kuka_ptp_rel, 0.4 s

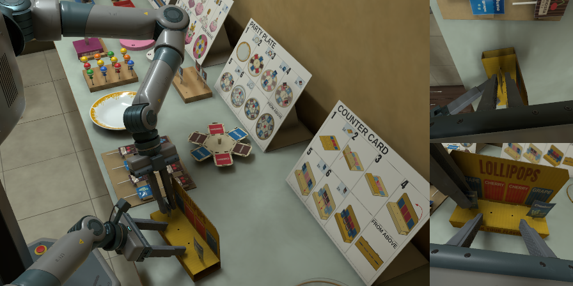R joints 57 50 -99 123 2 -40 -112, 559 -98 50, 60 54 -59, 67 -74 0, 86. L joints 81 26 -109 120 48 -59 58, 529 -10 74, 29 -33 -90, 75 66 0, 18. Torso joints 743. Base. Camera 814 -899 1091, -13 75 -65, 99 16 -1

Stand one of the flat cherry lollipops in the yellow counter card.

R: PTP_REL {A1 0.03, A2 0.01, A3 -0.01, A4 0.06, A5 0.03, A6 -0.06, A7 -0.01}
L: PTP_REL {A1 6.44, A2 4.17, A3 1.64, A4 8.68, A5 5.27, A6 -3.07, A7 1.52}
